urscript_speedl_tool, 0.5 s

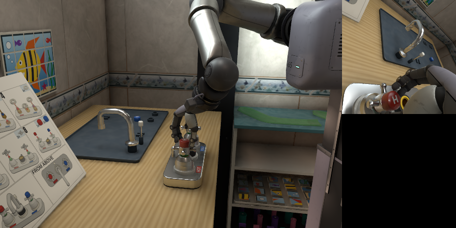R 36 289 727, 0 100 -1, -61 0 79, 35, tips 13 15 104, 20 63 105, 5 63 105, -8 34 54. Base. Camera 396, 0 29 96, 100 -1 0

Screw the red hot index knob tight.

speedl(in_tool([0.001, 0.005, 0.001, 0.01, 0.00, -1.87]), a=5)
rq_move(162)
set_thumb([-0.001, 0.009, -0.001])
set_index([0.000, -0.003, 0.000])
set_middle([0.000, -0.005, 0.000])
set_ring([0.000, 0.000, 0.002])
set_base([0.000, 0.000, 0.000])
